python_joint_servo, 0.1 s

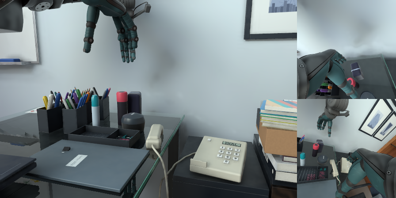R joints 37 18 -36 116 52 -87 1, 463 15 1068, -4 14 -99, 53 84 10, 96, tips 15 -12 123, 21 106 124, 4 106 125, -13 107 122. L joints 119 61 -130 126 -93 102 -1, 393 343 1035, 13 -4 -99, 46 -88 10, 96, tips 15 12 123, 21 -106 124, 4 -106 125, -13 -107 122. Torso joints 406. Base. Camera 732 -506 1042, -30 94 -19, 95 30 0
right.servo_j([0.641, 0.312, -0.627, 2.017, 0.906, -1.514, 0.025])
right.gripper.move(0.096)
right.move_thumb(0.015, -0.012, 0.123)
right.move_index(0.021, 0.106, 0.124)
right.move_middle(0.004, 0.106, 0.125)
right.move_ring(-0.013, 0.107, 0.122)
left.servo_j([2.083, 1.069, -2.266, 2.191, -1.622, 1.787, -0.020])
left.gripper.move(0.096)
left.move_thumb(0.015, 0.012, 0.123)
left.move_index(0.021, -0.106, 0.124)
left.move_middle(0.004, -0.106, 0.125)
left.move_ring(-0.013, -0.107, 0.122)
torso.move(0.406)
base.move(0.000, 0.000, 0.000)

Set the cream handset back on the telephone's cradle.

pass
